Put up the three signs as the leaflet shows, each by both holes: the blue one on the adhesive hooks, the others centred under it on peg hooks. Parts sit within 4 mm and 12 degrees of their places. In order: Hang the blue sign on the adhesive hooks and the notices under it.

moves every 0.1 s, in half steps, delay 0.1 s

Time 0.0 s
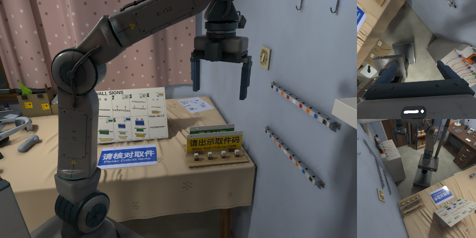C526 R523554395500600500584500445110e445536393

hold
B505500496
B517500487
B533499473
R504502504 B547498461
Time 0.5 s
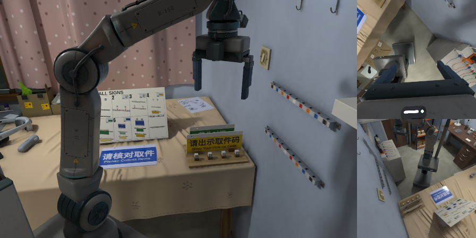C526 R525553396500600500582500443110e446536395

B556498455
B558498456
B553498459
B541499466
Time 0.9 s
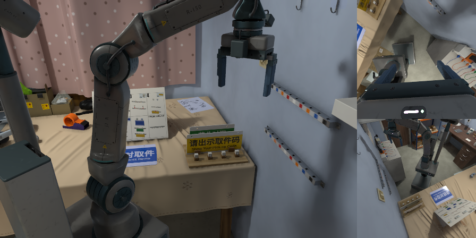C526 R541554402500600500575500434110e461536409

B526499480
hold
R496498498
hold
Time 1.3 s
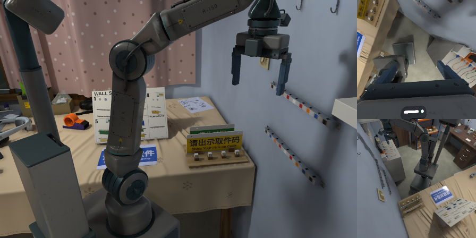C526 R547554403500600500571500430110e470536416

hold
hold
hold
hold
R504516516503496500495
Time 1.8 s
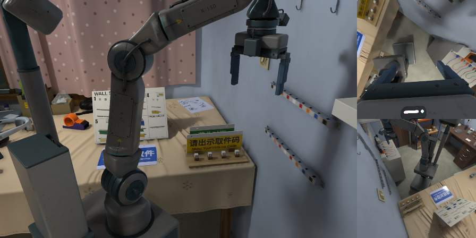C526 R547554403500600500572500430110e470536416

R509536536506492497484
R514558558509486497500
R515572574513484496490
R519582584513482496500
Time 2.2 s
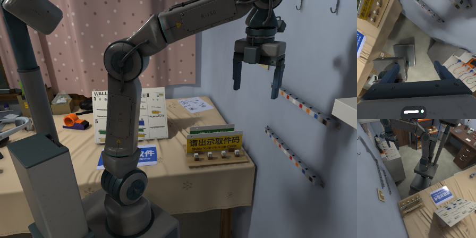C526 R549562411501600504576502435084e466535414

R519582584514482495489
R519582584514480495500
R519582584514480495489
R519582584514482495500
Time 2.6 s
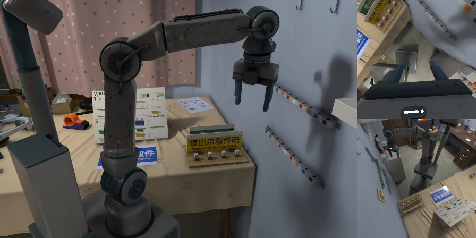C526 R553577426503599513583505445073e465535413

R521582585514482495490
R521582582514482495500
R521582582514480495492
R520582581514480495500
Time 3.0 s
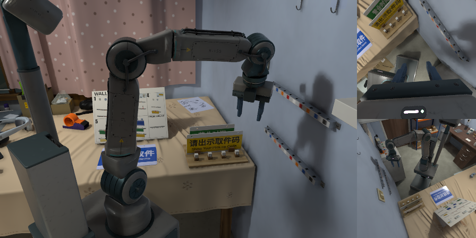C526 R557596445503597523591507458044e469536420

R520582581514482495500
R521582582514482495500
R521582582514482495500
R521582582514480495500
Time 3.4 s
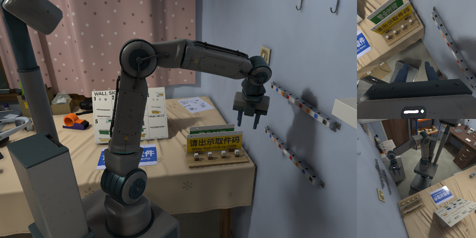C526 R560610460503595532595507470044e474537426

R520582581514480495497
R520582581514482495500e547530558
R521582582514482495500
R519582584513482493500
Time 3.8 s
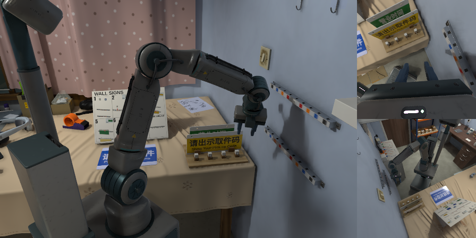C526 R564627476501591541598507484041e483542437

R521582582513480493500
R519582584514480495500
R521582582516482496500
R521582582514482495500
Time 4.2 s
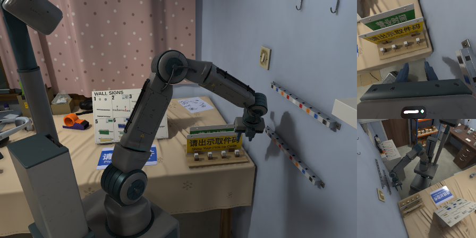C526 R568644493498587549600504498041e494550447

R518580580514482495500
R514578575510486496500
R509574564509490497500e539554540
R502560548e526542533
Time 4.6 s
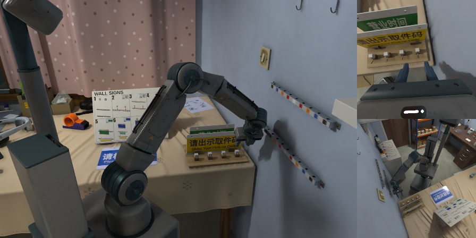C526 R571660509494583555600501510041e506562455

R499544531
R500520517
hold
hold
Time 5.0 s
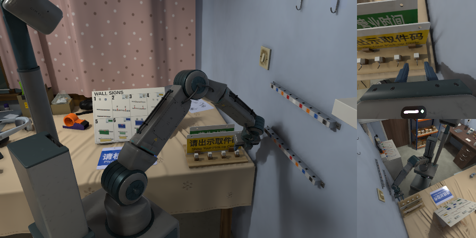C526 R572669517493582557599500512041e510568460

hold
hold
R498508504
R498516510500500500495
R497526520
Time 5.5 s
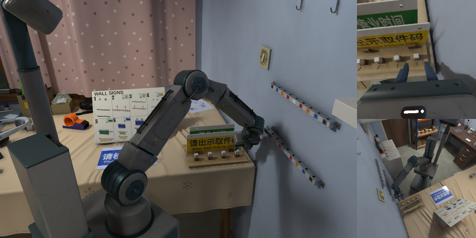C526 R572670517493582557599500512041e510568460

R498532527500498500496
R497538531
R497538531499500501500
R497530525
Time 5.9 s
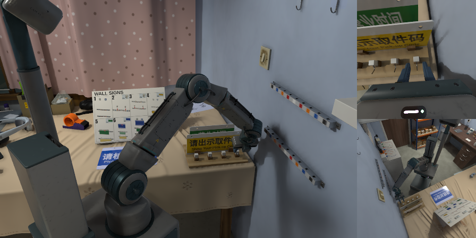C526 R571677523492582557599500513032e512574464

R498520516500500500500
R500510506
R501502501500500500497
hold
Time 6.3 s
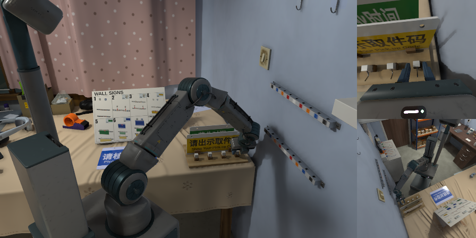C526 R571681526492582556599501513032e513577466

hold
R500500500
R500500500500500500471
hold
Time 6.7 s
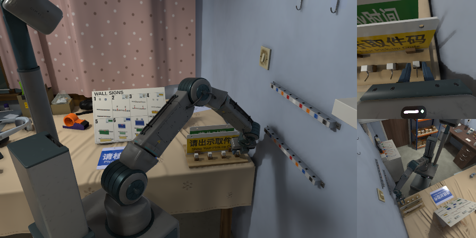C526 R571681526492582556599501513029e513577466

hold
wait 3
R500492500
R500482500
R500468500
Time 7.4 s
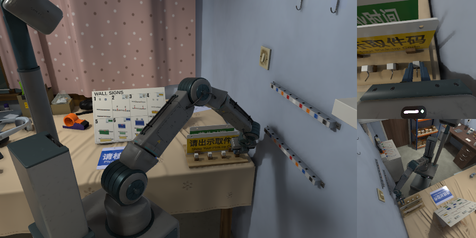C526 R571680526492582556599501513017e513576466

R501458499500502500500
R503436489500512500500e468460489
R503418477500522500500
R501406460500530500500
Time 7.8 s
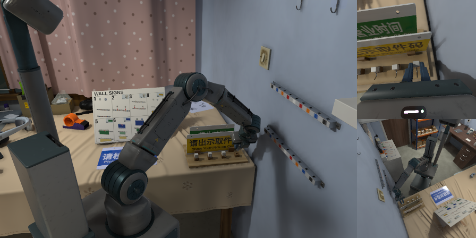C526 R571670525495582557600501507017e510572464

R500410442500534500500
R500412428500536500500
R496414421500536500500
R496414418500536500500
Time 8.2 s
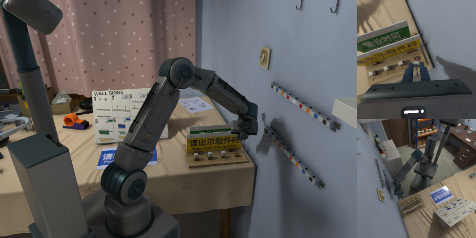C526 R571651512509582557599501483017e498557456

R495416416499536499500
R496416415497536500500
R495416416499536501500
R495414416500536500500
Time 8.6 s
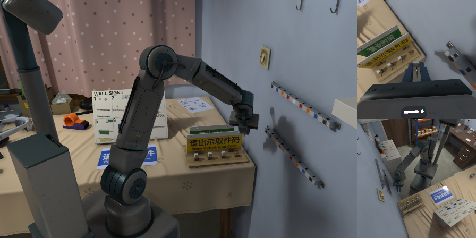C526 R570634495523582552591500459017e485545443

R496414415500536500500
R500414417500536500500
R507416418499536501500
R516416418497536500500
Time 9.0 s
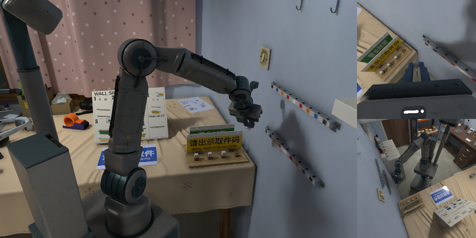C526 R569617478536582545578501437017e472537429

R521414418499536499500
R527414419500538500500
R530414419500538500500
R530414419500538500500
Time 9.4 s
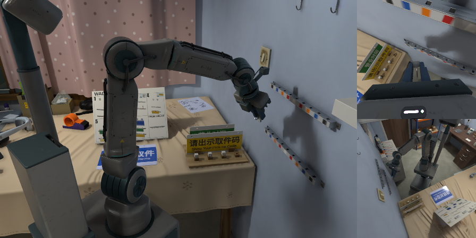C526 R574600462546582534559500419017e465535417

R529414420500536500500
R529414417500536500500
R530416419499536499500
R530418419499536499500
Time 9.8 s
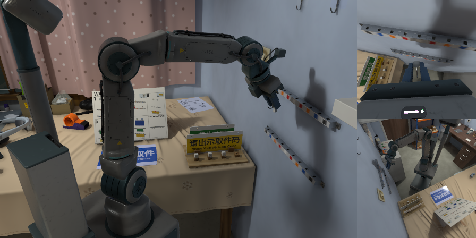C526 R580580443554582520534500406017e463535412

R531422423500536500500
R541444441500528500500
R550472466500518500500
R554498487497510500500e548512562
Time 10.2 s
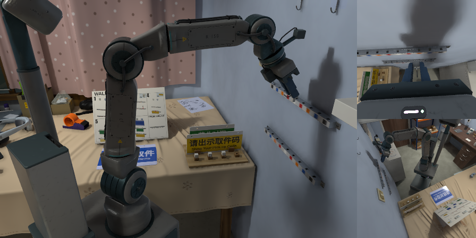C526 R588568431557582509515500401017e468535418

R550510500e546514556
R531510506
R513506502501500499500
hold
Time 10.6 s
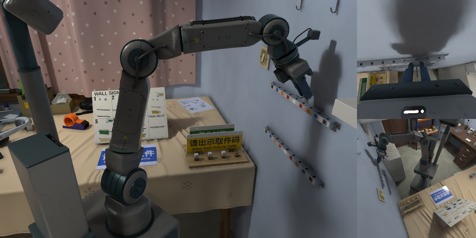C526 R595570431557582507513499401017e474537426

hold
hold
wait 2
R513510502
R525520503497500500500
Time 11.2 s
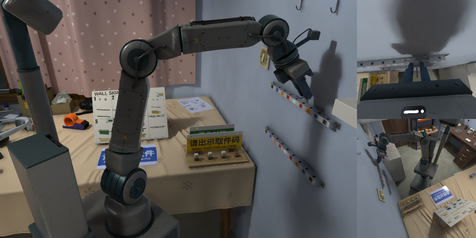C526 R594570431557582507513500401017e474537426

R525522503
R514514503
R506508500
R506508500
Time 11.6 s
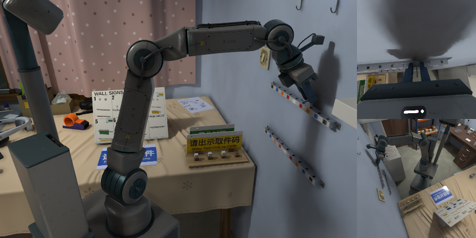C526 R598573431557582506513499401017e478539429

R507508502
R506506500
R506504500
R506504500
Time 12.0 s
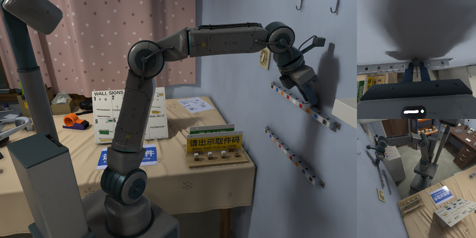C526 R600575432557582506513499401017e479539429

R506504500
R504508499
R503514500
R503516500
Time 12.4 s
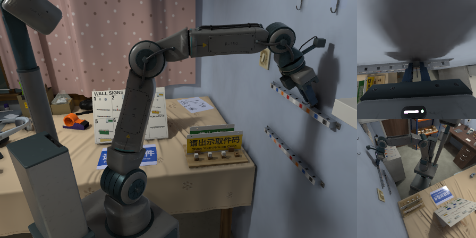C526 R600576432557582506513499401017e480539430

R501514499
R501512499
hold
hold
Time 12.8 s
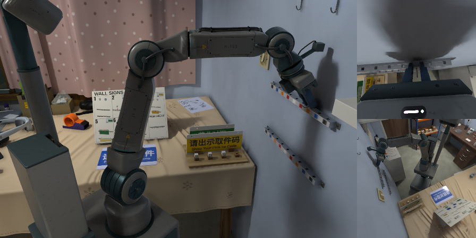C526 R600578432557582506513499401017e479539429

R501506499499500501515
hold
hold
hold
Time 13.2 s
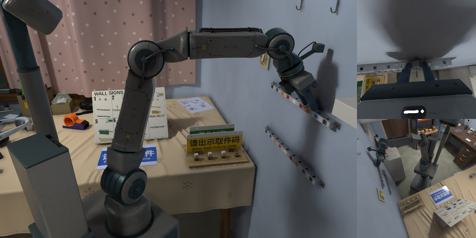C526 R600579431557582506513499401032e479539429

hold
hold
R492486500
R479474498
R453468495
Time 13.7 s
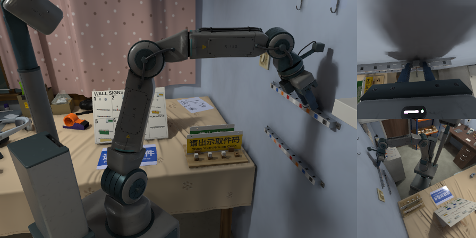C526 R599577431557582506513498401032e479539429

R431474494
R423498507500492500500
R430526525500482500503
R449558551501470501500
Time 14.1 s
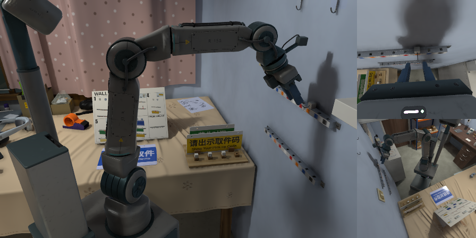C526 R586575432557582508516499401033e467535418

R463574569501464501500
R472584577500460503500
R473584579499458501504
R473584579500458500500
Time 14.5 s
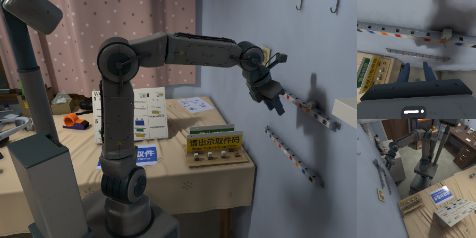C526 R579590445552582522540499409039e463535411

R472584577501458501500
R473584576501458501500
R473582576501458501503
R472584574500458500500
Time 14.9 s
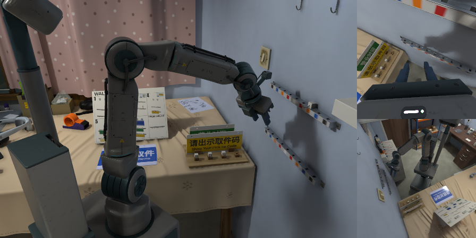C526 R573607461543582537565499424042e465535417

R470584576500458500500
R472584574500460500500e534516564
R473582576501458501500
R473584576501458501500
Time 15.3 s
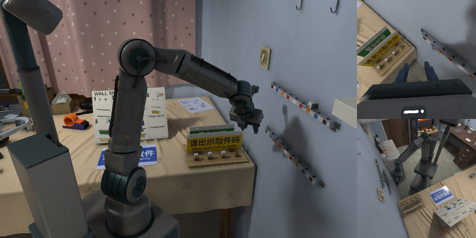C526 R568624477531583547584500446042e471537429

R476584573501458501500
R474584572500458500500
R474582574500458500500
R473584573501458501500
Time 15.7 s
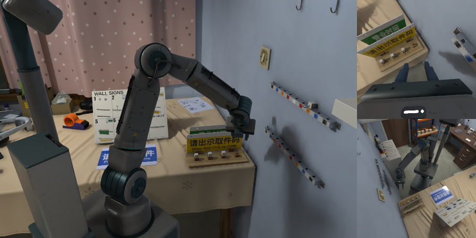C526 R562641492515583554596500473042e481543441

R473584573501460501500
R474584572500460500500e548552562
R474580572501462499500e544554560
R479580565500472500500e540554556
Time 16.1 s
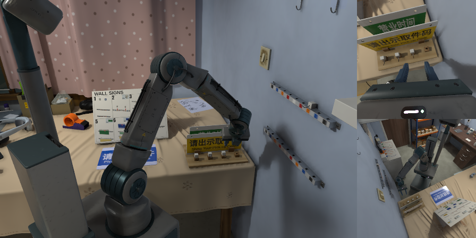C526 R557658507498583556600501501042e492552453

R485574556501482501500e533550546
R489560544
R494542531
R497520514
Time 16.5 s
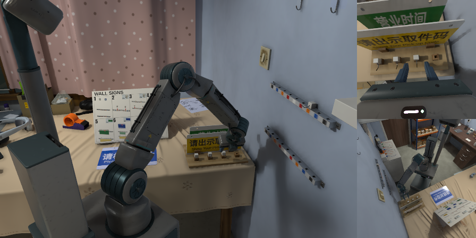C526 R554672518491582556599502513042e499562463

hold
R500500500
hold
hold
R501506504500500500497
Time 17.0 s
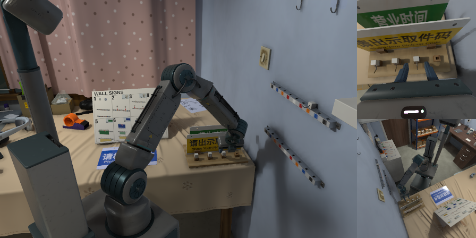C526 R554673519492582556599501513042e499564465

R500514511499500499491
R497526520
R495530524500500500488
R497530520500500500500
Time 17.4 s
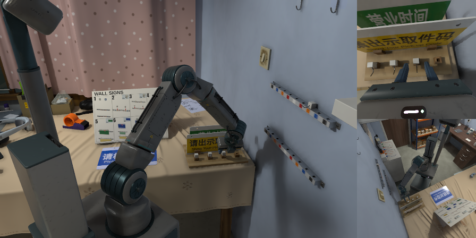C526 R554677521492583556599501513042e500566466

R500520514
R497510508
R498502504
hold
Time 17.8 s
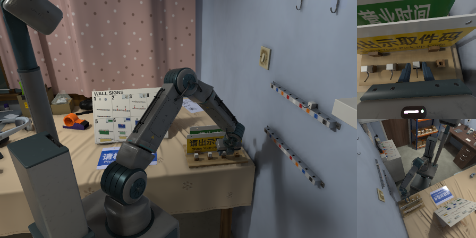C526 R553681524492583556599501513030e501569469

R501500499500500500470
hold
R500500500
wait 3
R500492500
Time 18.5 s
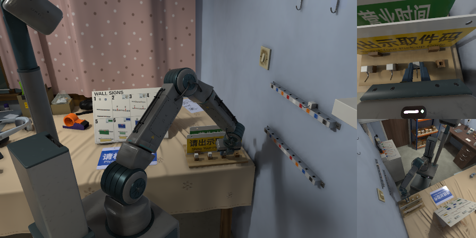C526 R553680524492583556599501513017e501569469

R500482500
R500468500
R501458499500502500500
R504436490500512500500
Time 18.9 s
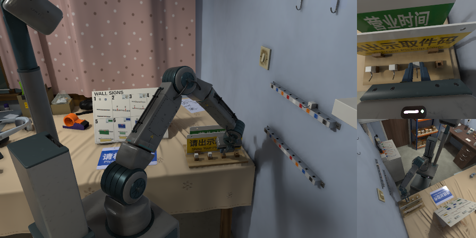C526 R553676524492582556599501513017e500567468

R509416480500524500500e453448471
R512404469500532500500e443440463
R516406462500536500500
R521406455500538500500
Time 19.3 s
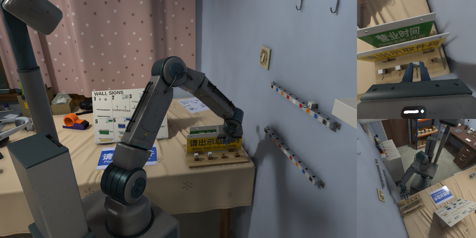C526 R555659520502582557600501495017e492558462

R524406452499540499500
R525406451499542499500
R522406451500542500500
R524406450500542500500
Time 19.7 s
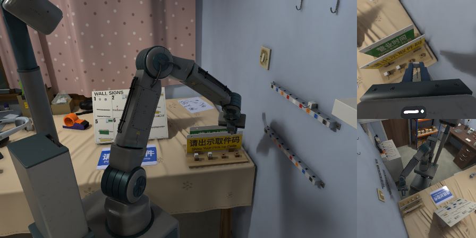C526 R560641510518582553595500467017e481547452

R524406450500542500500e446470458
R525406451499542499500e450476462
R525406451499542499500e456480462
R528406448500542500500e462484467
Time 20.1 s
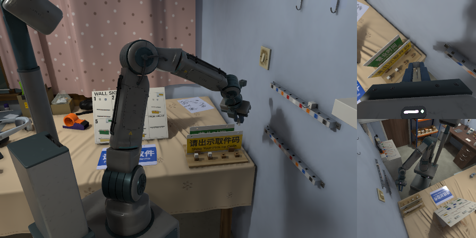C526 R565621500533582546581500441017e471541443

R531406448501542499500e468488475
R532406450500542500500
R532406450500542500500
R534406448500542500500
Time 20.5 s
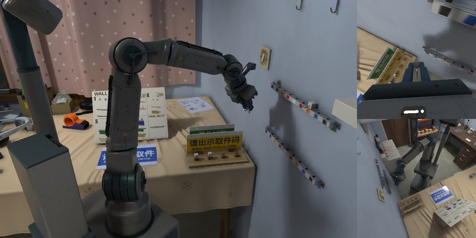C526 R570602489545582534561500420017e464538437

R534406448499542499500
R532406450499542499500e492508530
R532408450500540500500e499512540
R534414451500538500500
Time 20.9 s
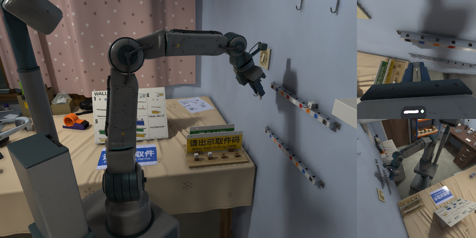C526 R577583478554582520535499406017e462538439

R538424456500536500500
R549454473499526499500
R558486488499514499500
R554508498500506500500
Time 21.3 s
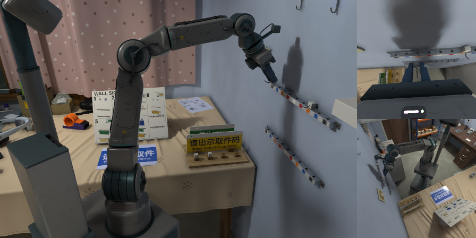C526 R585570471557582507514499401017e467542448

R538510502
R518506502501500499500
hold
hold
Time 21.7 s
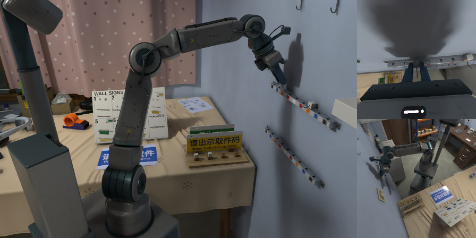C526 R592572471557582507512499401017e474545452

hold
hold
R507506502
R514512500499500501500
R516514502
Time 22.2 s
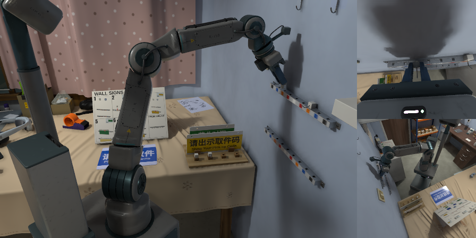C526 R592572471557582507513499401017e475545452

R510510502
R506506500
R506504500
R507504499
